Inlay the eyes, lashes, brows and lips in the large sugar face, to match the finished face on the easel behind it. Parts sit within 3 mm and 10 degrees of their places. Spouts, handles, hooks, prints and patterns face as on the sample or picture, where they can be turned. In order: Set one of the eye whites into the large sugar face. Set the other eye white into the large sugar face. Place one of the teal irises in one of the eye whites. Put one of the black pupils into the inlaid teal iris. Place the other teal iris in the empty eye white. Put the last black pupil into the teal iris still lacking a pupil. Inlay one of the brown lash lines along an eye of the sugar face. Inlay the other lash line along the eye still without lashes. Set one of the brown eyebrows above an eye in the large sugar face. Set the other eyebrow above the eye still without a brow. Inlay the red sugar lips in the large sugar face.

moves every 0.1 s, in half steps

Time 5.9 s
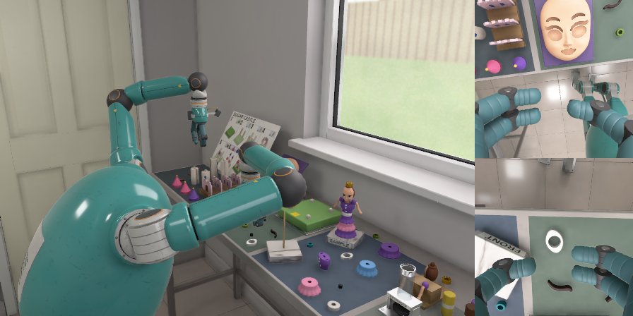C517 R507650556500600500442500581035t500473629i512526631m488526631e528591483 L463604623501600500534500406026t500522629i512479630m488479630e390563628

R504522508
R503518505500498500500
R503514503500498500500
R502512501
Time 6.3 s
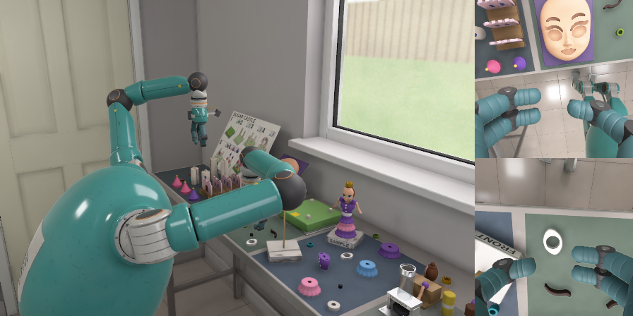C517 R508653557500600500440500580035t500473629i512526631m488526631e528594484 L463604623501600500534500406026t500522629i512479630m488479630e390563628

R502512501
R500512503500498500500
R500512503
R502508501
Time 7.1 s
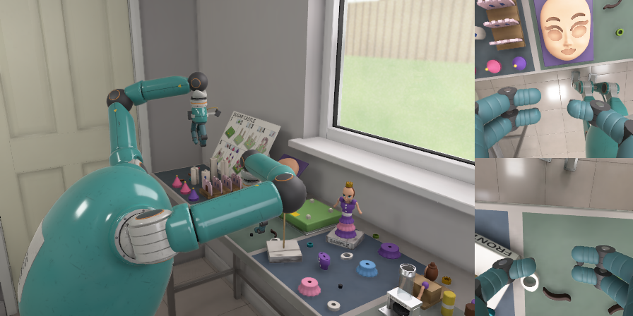C517 R508656557500600500439500579035t500473629i512526631m488526631e528596484 L463604623501600500534500406026t500522629i512479630m488479630e390563628

R510496500500484500500t500498500i500502500m500502500
R523492500501466498500
R534490499500446500500e502496491
R542492498500434500500
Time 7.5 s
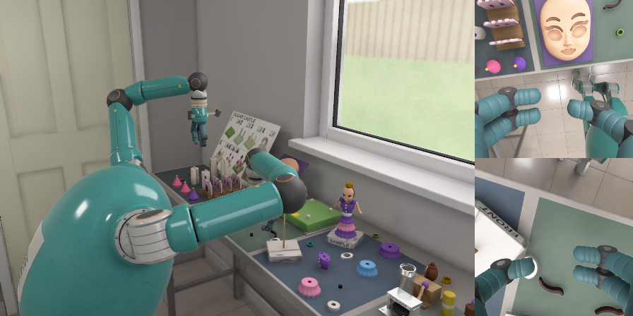C517 R513654557500600500419500558039t500472629i512527631m488527631e528596483 L463604623501600500534500406026t500522629i512479630m488479630e390563628

R547496499500430500500
R545502498500432500500
R534510499500446500500
R521516499501466498500
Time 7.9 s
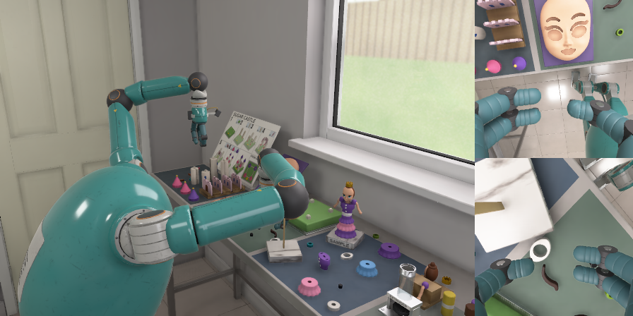C517 R522655557500600500402500519039t500471629i512527631m488527631e529598482 L463604623501600500534500406026t500522629i512479630m488479630e390563628

R509514502501484498500
R503506500
hold
hold
R512514502500502500500
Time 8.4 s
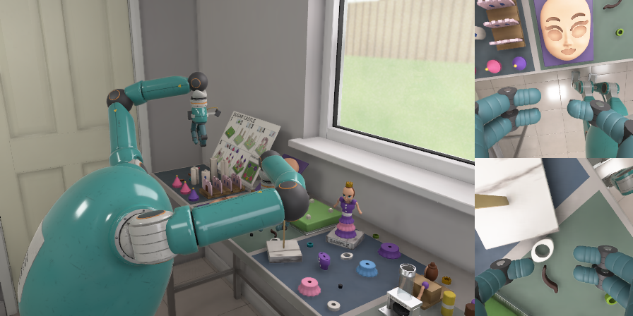C517 R523657557500600501401500514039t500471629i512527631m488527631e530600481 L463603623501600500534500406026t500522629i512479630m488479630e390563628

R523530503498504499500
R523542503
R516544503500502500500
R508538499
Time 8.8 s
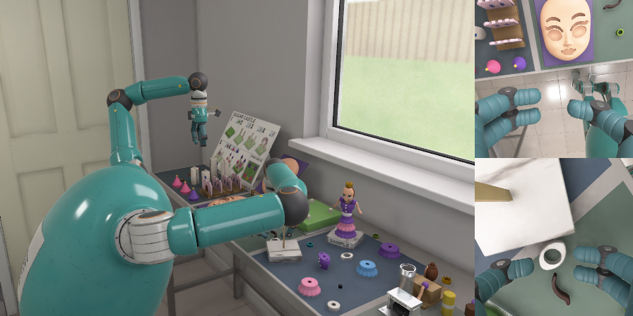C517 R527664558500600500401500517039t500471629i512527631m488527631e530604482 L463604623501600500534500406026t500522629i512479630m488479630e390563628

R503526500e500506503
R500518500
R499514502
R498510499
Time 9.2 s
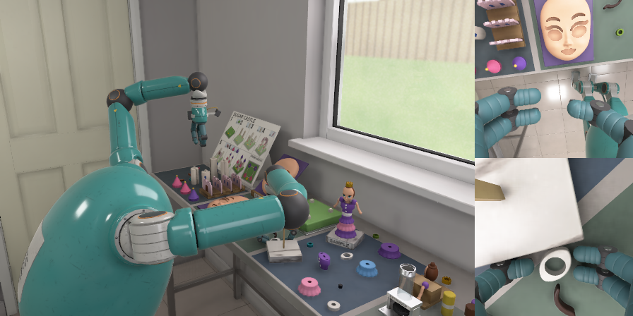C517 R527669558500600500401500517039t500471629i512527630m488527630e530606482 L463603623501600500534500406026t500522629i512479630m488479630e390563628

hold
Ri500501501m500501501
hold
R500504500t500505501i500497501m500497501
R502498501i500496501m500496501
R500492503t500505500
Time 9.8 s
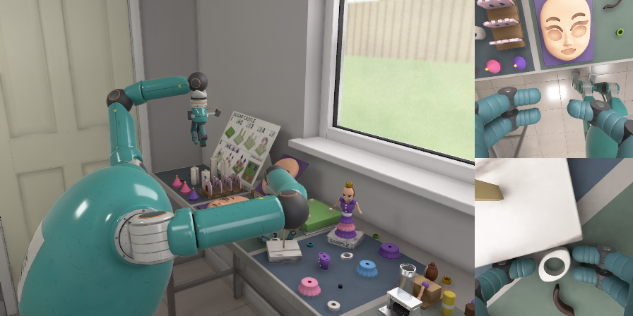C517 R527668558500600500401500517034t500474630i512526631m488526631e530606482 L463604623501600500534500406026t500522629i512479630m488479630e390563628

R500492503500502500500t500503500i500495500m500495500
Rt500502500i500495500m500495500
Rt500502500i500495500m500495500
Rt500503500i500495500m500495500
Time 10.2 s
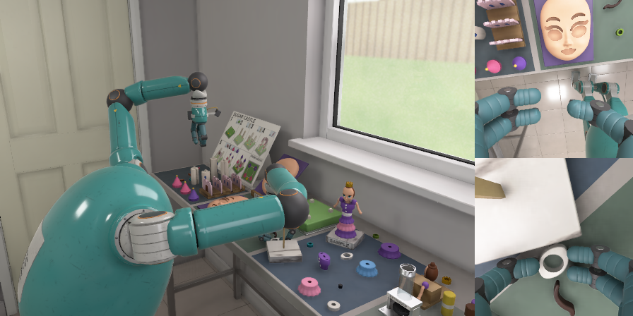C517 R527667558500600500402500518026t500477630i512521631m488520631e530605483 L463603623501600500534500406026t500522629i512479630m488479630e390563628

Rt500498500i500500499m500495500
Rm500495500
Rt500501499i500498499m500499499
Rt500504498i500497499m500500499
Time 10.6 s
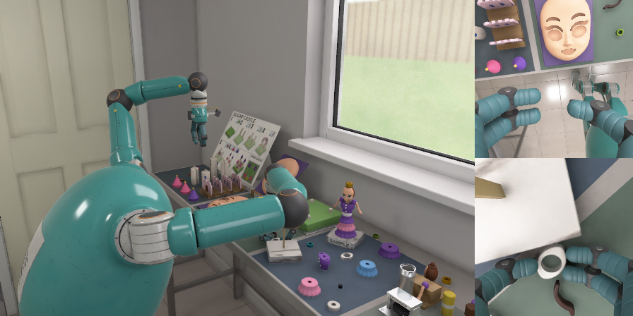C517 R527667558500600500402500518025t500475630i512520630m488516631e530605483 L463604623501600500534500406026t500522629i512479630m488479630e390563628

Ri500497500
Rt500503499m500499499
hold
R500498500
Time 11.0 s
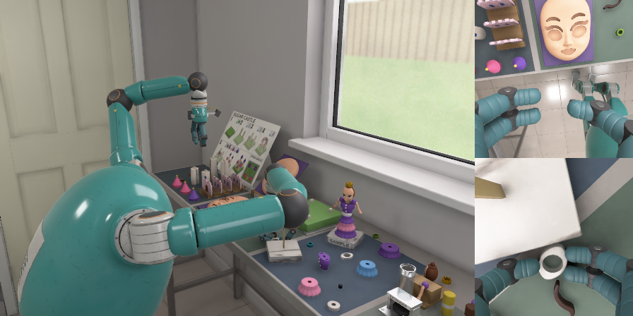C517 R527667558500600500402500518024t500477629i512519631m488518631e530605482 L463603623501600500534500406026t500522629i512479630m488479630e390563628

R498482499500496500500
R494462498500490500500
R481438492500470500500
R466426488500450500500
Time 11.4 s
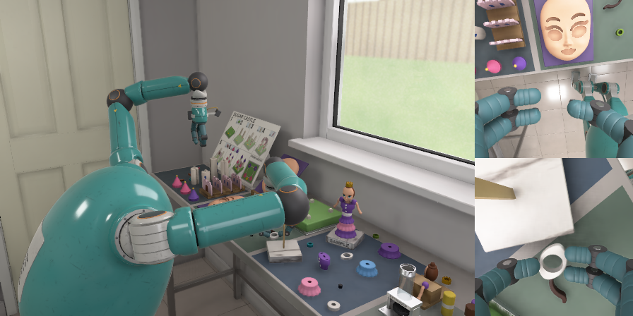C517 R525660557500600500400500507023t500477629i512519631m488517631e530602482 L463604623501600500534500406026t500522629i512479630m488479630e390563628

R456434485500436500500i500497499m500498500
R450454483500428500500e498474493
R449476480500426500500m500498499e500486490
R451490481500426500500e501494493
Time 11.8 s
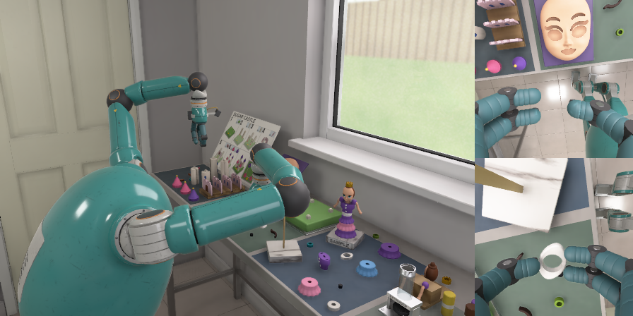C517 R515649553501600500409501458023t500477630i512518631m488517631e530596479 L463604623501600500534500406026t500522629i512479630m488479630e390563628

R453500482499428502500m500498499
R454500484500432500500t500503499
R462502487500446500500
R473498491500462500500i500497498
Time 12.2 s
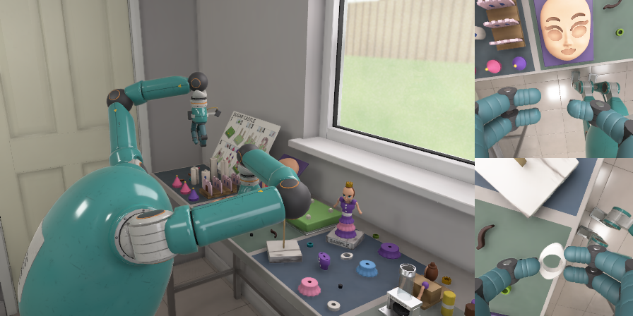C517 R505649550501600500440501420023t500477630i512518631m488517631e530597478 L463604623501600500534500406026t500522629i512479630m488479630e390563628

R488500496499480502500
hold
hold
hold
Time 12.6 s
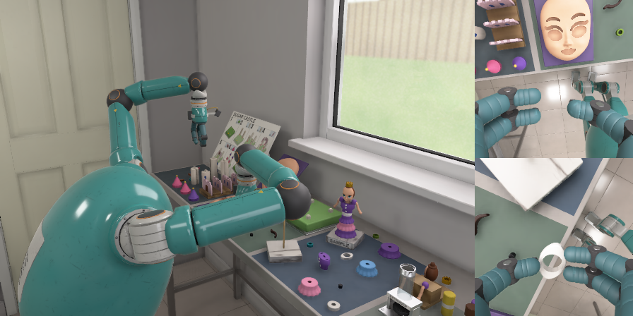C517 R504649549500600500447500415023t500477630i512518630m488517631e530598478 L463604623501600500534500406026t500522629i512479630m488479630e390563628

B500501501
B501505502
R499500502 B503510505
B504516508
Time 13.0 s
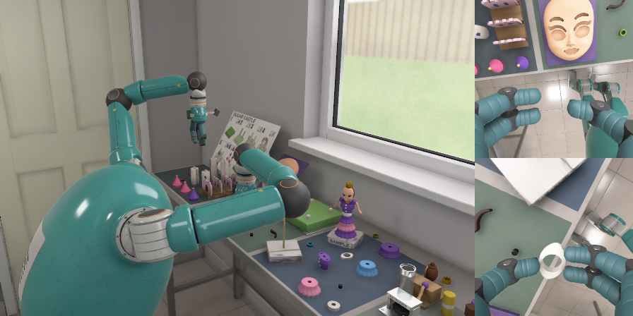C517 R503649553500600500448500415023t500477630i512518630m488517631e530598481 L461603626501600500535500406026t500522629i512479630m488479630e389563630

B505521511
B506526513
B507529515
B508532517
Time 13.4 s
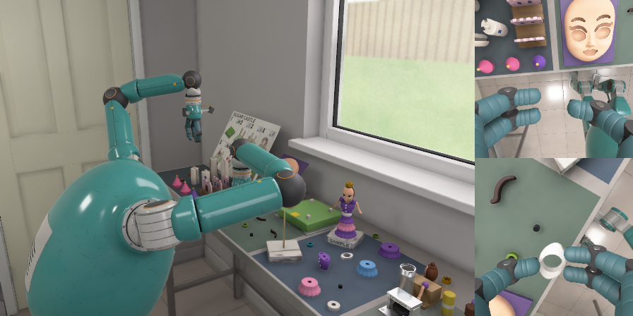C517 R500649568500600500451500413023t500477630i512518630m488517631e530598497 L455603640501600500539500408026t500522629i512479630m488479630e383563640

B508535518
B508536518
B508537519
B509537519
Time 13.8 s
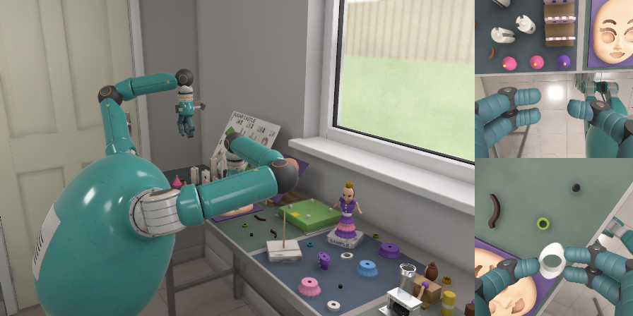C517 R494649589500600500456500410023t500477630i512518630m488517631e528598519 L445603658501600500544500410026t500522629i512479630m488479630e374563654

B509536518
B508534517
B507531516
B507528515
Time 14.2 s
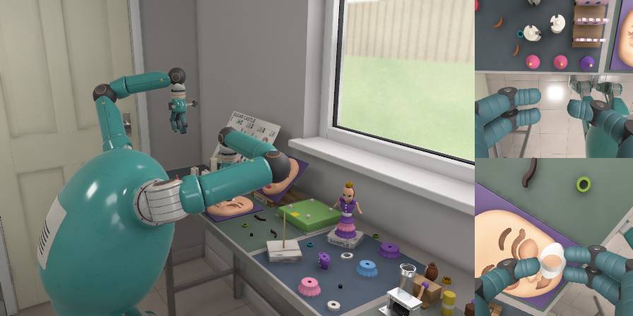C517 R488649608500600500461500408023t500477630i512518630m488517631e525598540 L436604674501600500549500413026t500522629i512479630m488479630e364563666

B506525513
B505520510
B503515507
B502509505
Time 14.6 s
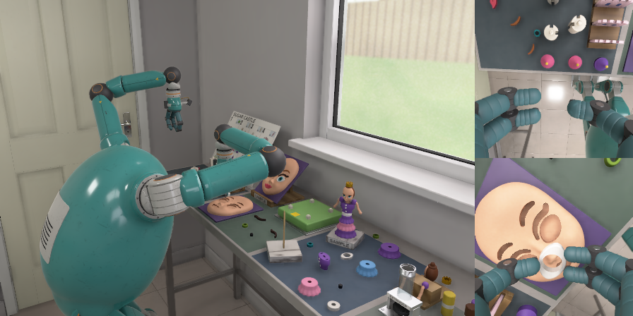C517 R484649618500600500463500407023t500477630i512518630m488517631e523598553 L430604683501600500551500414026t500522629i512479630m488479630e358563674

hold
hold
hold
hold
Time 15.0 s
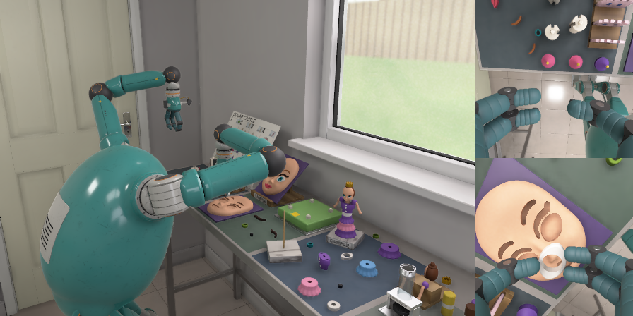C517 R484649618500600500464500407023t500477630i512518630m488517631e523598554 L430603683501600500551500414026t500522629i512479630m488479630e358563675

hold
R498508504
R498514507
R498512507
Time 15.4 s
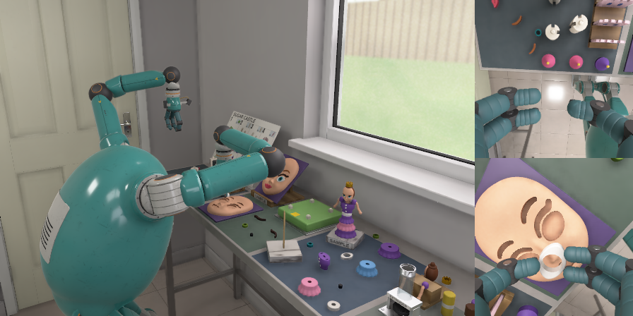C517 R484651619500600500464500407023t500477630i512518630m488517631e523599554 L430604683501600500551500414026t500522629i512479630m488479630e358563675

hold
hold
hold
R510510494
R522520489500502500500
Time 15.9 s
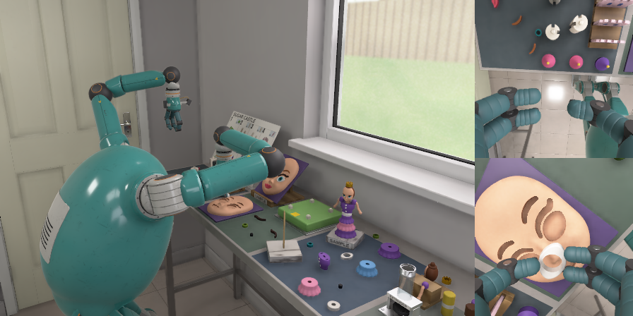C517 R484652619500600500464500407023t500477630i512518630m488517631e523599554 L430604683501600500551500414026t500522629i512479630m488479630e358563675

R530526483
R528526484500502500500
R519524489
R507520496
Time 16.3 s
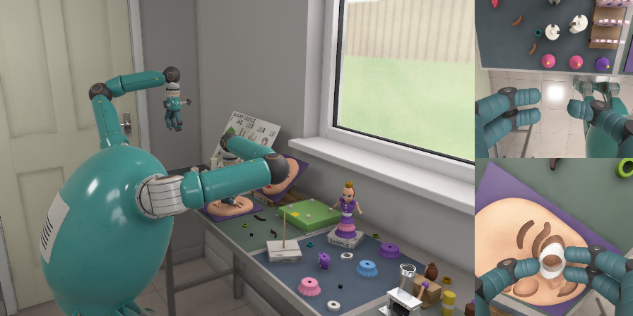C517 R490658616500600500462500407023t500477630i512518630m488517631e526603549 L430603683501600500551500414026t500522629i512479630m488479630e358563675

R500516500
R498514501
R500512500
R500512500
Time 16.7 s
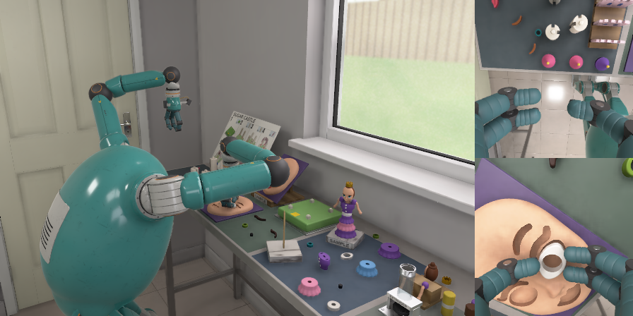C517 R490661616500600500462500407023t500477630i512518630m488517631e526605549 L430604683501600500551500414026t500522629i512479630m488479630e358563675

hold
hold
hold
Rt500502500i500498500m500499500
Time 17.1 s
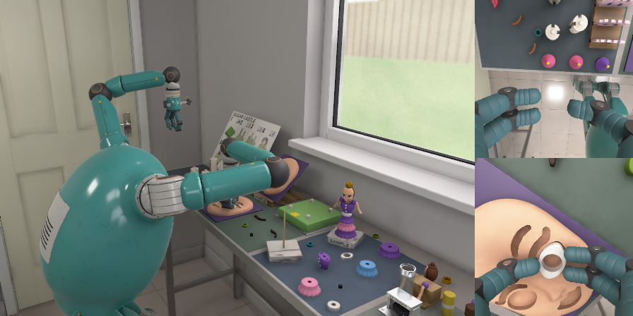C517 R490662616500600500462500407023t500477630i512518630m488517631e526605550 L430604683501600500551500414026t500522629i512479630m488479630e358563675

Rt500500499i500499500m500499500
Rt500498500i500502500m500502500
R500498500t500497500i500503500m500503500
R500492500t500495500i500505500m500505500
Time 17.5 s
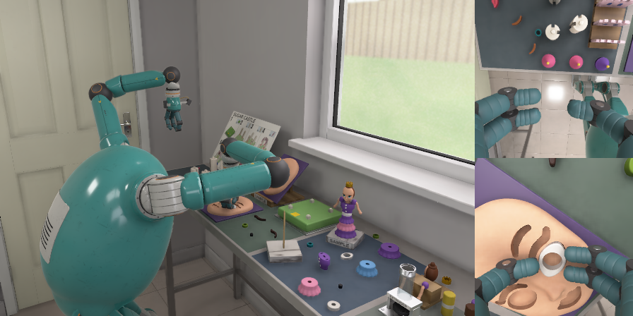C517 R490661616500600500462500407025t500476630i512519630m488518631e526605550 L430604683501600500551500414026t500522629i512479630m488479630e358563675

R503484497t500495500i500508500m500509500
R512472490500506500500
R525462476500514500500t500499500
R549458456500528500500e515470440
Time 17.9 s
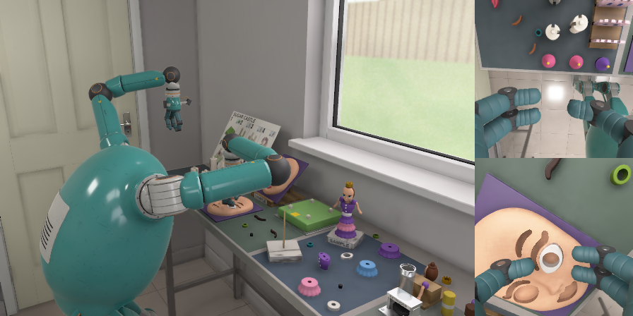C517 R493656614500600500458500409037t500471630i512526630m488526631e527602546 L430604683501600500551500414026t500522629i512479630m488479630e358563675

R571460435500540500500e518470414
R583462422499546498500e517474399
R586466416499548498500e510480400
R588470418500550500500e503482398
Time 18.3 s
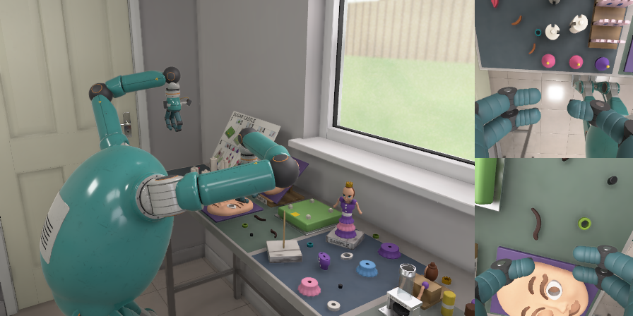C517 R509648598500600500431500427038t500472630i512527630m488527631e530597526 L430604683501600500551500414026t500522629i512479630m488479630e358563675

R589476419500550500500
R589486416497550500500
R591492415497550500500
R591496415499552498500
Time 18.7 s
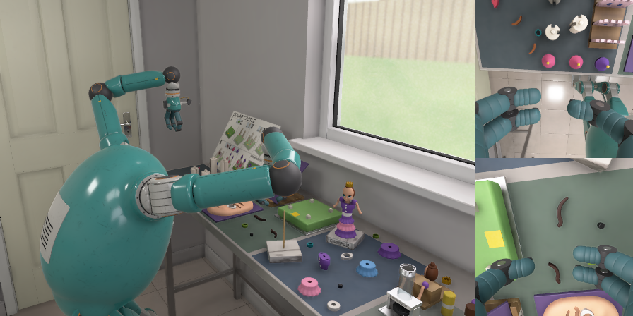C517 R528644581500600500409500458038t500472630i512527630m488527631e528595506 L430604683501600500551500414026t500522629i512479630m488479630e358563675

R589498416499552498500
R589502416499550498500e480496436
R589506416500550500500e480496446
R588512418500550500500e482500455
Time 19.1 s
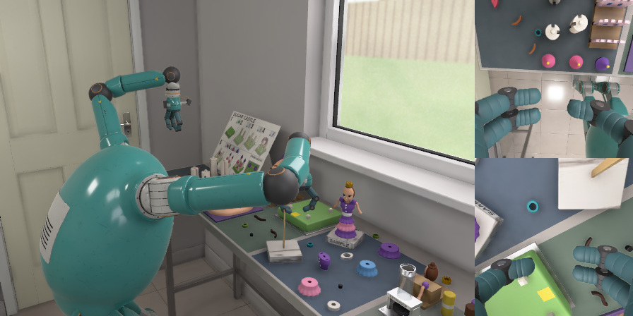C517 R548644563500600501400500495038t500472630i512527630m488527631e524595492 L430604683501600500551500414026t500522629i512479630m488479630e358563675

R588518418499550498500e486502465
R588526418499550498500
R586532419499550498500
R583534422499548498500
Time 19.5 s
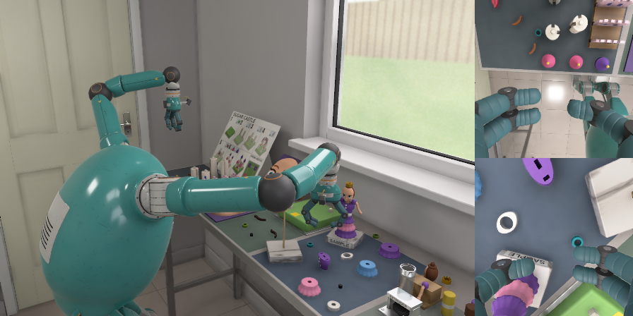C517 R567649546500600500405499532038t500472630i512527630m488527631e522596485 L430604683501600500551500414026t500522629i512479630m488479630e358563675

R575532428499544498500
R556532445499532498500
R535532467499518498500
R515520487500508500500
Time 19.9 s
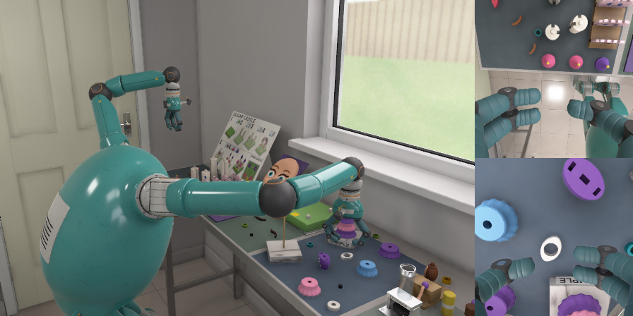C517 R580656534500600500416500554038t500472630i512527630m488527631e522600485 L430603683501600500551500414026t500522629i512479630m488479630e358563675

hold
hold
hold
hold
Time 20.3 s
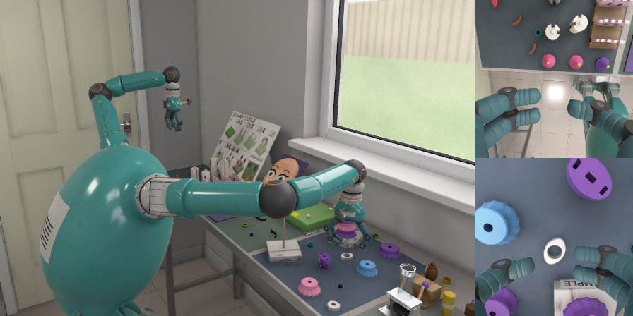C517 R580657533500600500416500555038t500472630i512527630m488527631e522600485 L430603683501600500551500414026t500522629i512479630m488479630e358563675

R504524507499502498500
R506548510499504498500
R505554509500504500500e508514509
R503542503e504508505
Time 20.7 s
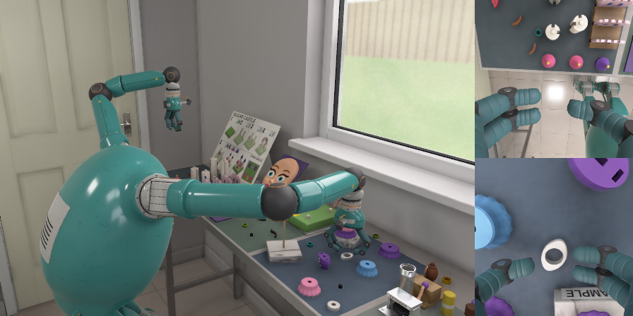C517 R581665535500600500418500557038t500472630i512527630m488527631e523602487 L430604683501600500551500414026t500522629i512479630m488479630e358563675

R498530501
R497520500
R500512500
hold
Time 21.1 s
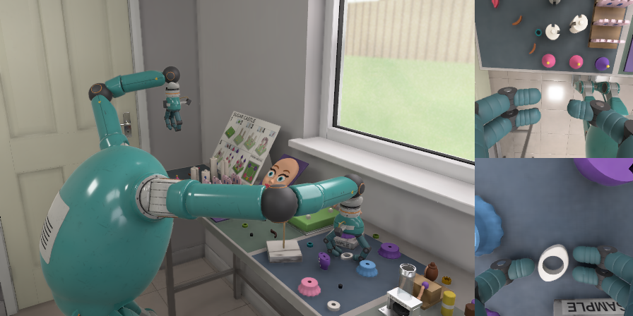C517 R581669535501600500418500557038t500472629i512527630m488527630e524603486 L430603683501600500551500414026t500522629i512479630m488479630e358563675

hold
R502500499t500507500i500496501m500496501
R500492497
R500492497i500495500
R500494500i500495500m500495500
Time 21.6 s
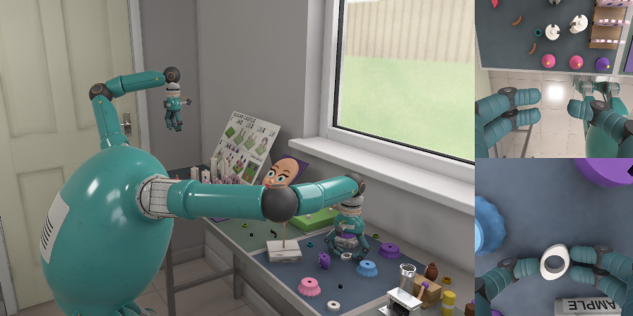C517 R581668535500600500418500557028t500478629i512524631m488523631e523603486 L430604683501600500551500414026t500522629i512479630m488479630e358563675

Ri500495500m500495500
Rt500496500i500495500m500495500
Ri500495500m500495500
Ri500495500m500495500
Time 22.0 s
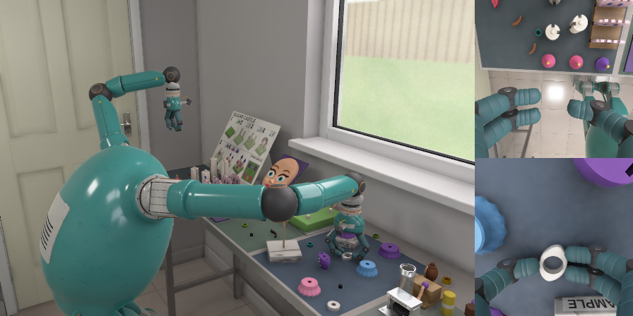C517 R581667535500600500418500557025t500476630i512518631m488518631e524603486 L430604683501600500551500414026t500522629i512479630m488479630e358563675

Ri500495500m500495500
Ri500495500m500495500
Ri500495500m500495500
Rt500505499i500499499m500499499
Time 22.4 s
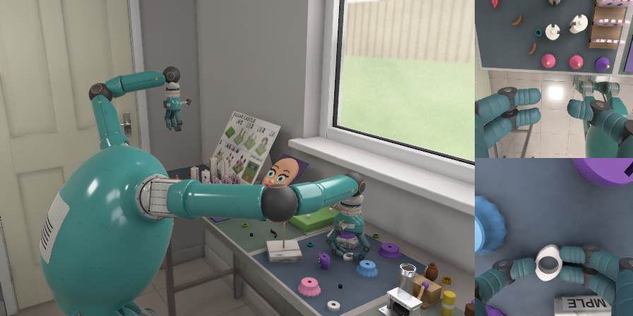C517 R581667535500600500418500557023t500473630i512513631m488513631e524603486 L430603683501600500551500414026t500522629i512479630m488479630e358563675

Rt500507498
R500498500
R498482501i500498498m500498498
R494460505500498500500
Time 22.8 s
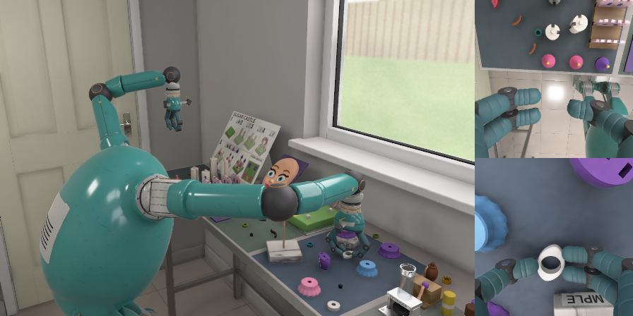C517 R581665535500600500418500557023t500476630i512516631m488516631e523603486 L430604683501600500551500414026t500522629i512479630m488479630e358563675

R480436520500494500500
R466420537500490500500
R453412550500486500500
R444416558500482500500e498468510
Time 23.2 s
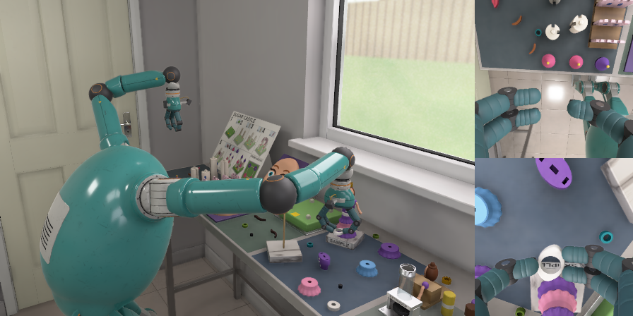C517 R573648543500600500413500549023t500476630i512516631m488516631e523598487 L430604683501600500551500414026t500522629i512479630m488479630e358563675

R435432568500480500500e501472517
R426450576500478500500e506478526
R420478581500476503500e510492531
R418488586501474502500e513494537
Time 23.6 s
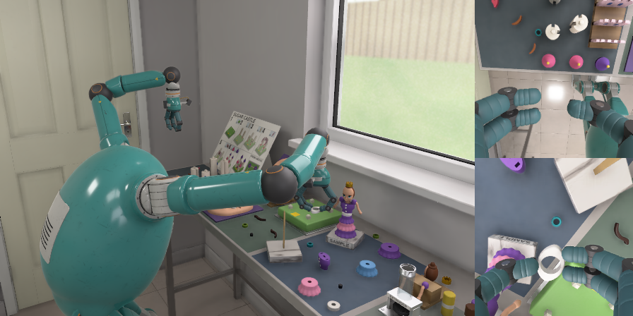C517 R556639560500600500406500534023t500476630i512516631m488516631e524593491 L430604683501600500551500414026t500522629i512479630m488479630e358563675

R416498587501474502500e516498547
R415500588501474502500e516496552
R415500588500474500500
R415500588500474500500
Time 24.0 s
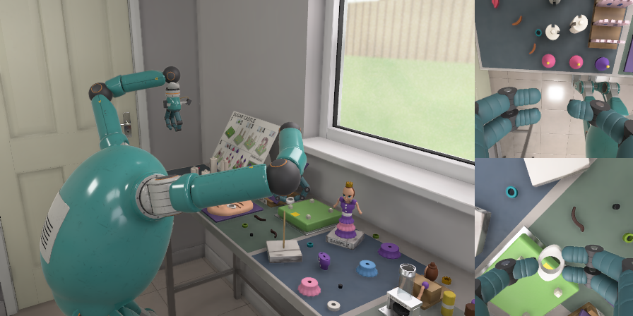C517 R538639578501600500401501515023t500476630i512516631m488516631e527592503 L430603683501600501551500414026t500522629i512479630m488479630e358563675

R415502588501474502500
R416500587501472502500
R416500587501474502500e502496585
R415500588501474502500e497490592
